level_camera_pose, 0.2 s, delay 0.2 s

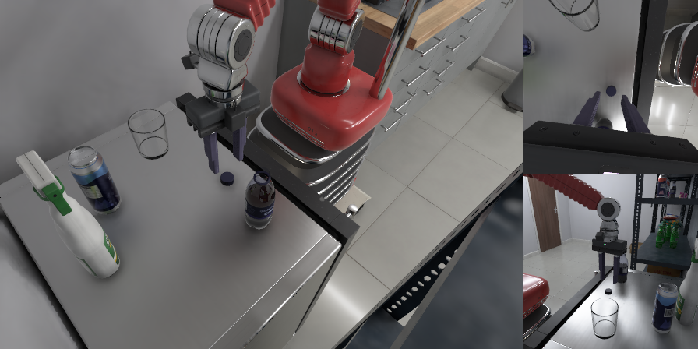R -41 532 465, 1 100 0, 79 0 62, 50. Camera 605, 5 78 63, 100 -6 0
R490633366501600500579500562050

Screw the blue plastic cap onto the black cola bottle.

R490634366500600499579500561050
